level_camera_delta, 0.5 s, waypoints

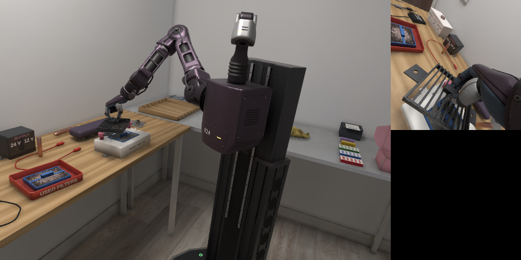R -306 392 1110, 0 100 -1, -100 0 1, 9, tips 13 26 104, 20 47 106, 5 47 105, -9 34 48, -18 34 43. Base. Camera 543, 4 34 94, 99 -11 0

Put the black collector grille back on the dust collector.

R528528565501546499491t502518494i498490496m500491496r500501499l500501500 B500500500
